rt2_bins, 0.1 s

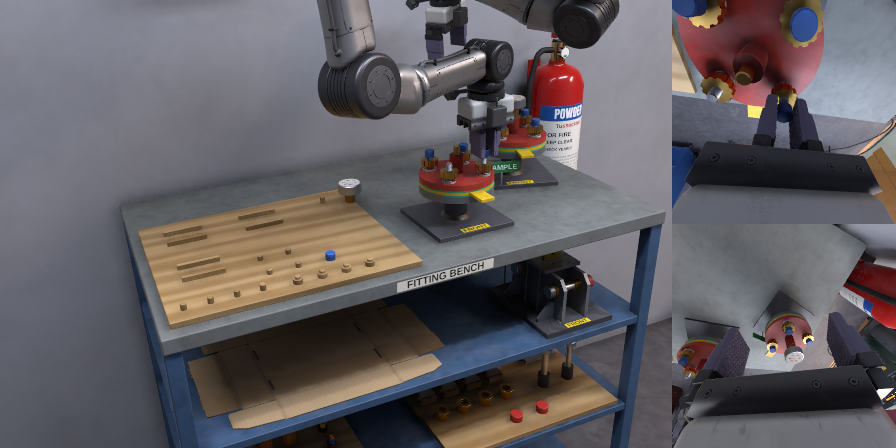R 417 -243 292, 10 -13 -99, 43 -89 16, 94. L 99 -114 159, 0 0 -100, -7 -100 0, 18. Base. Camera -942 685 609, 83 -37 -42, -44 -90 -6

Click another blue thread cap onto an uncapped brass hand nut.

0 128 128 128 128 128 128 0 128 128 127 128 128 128 255 128 128 128
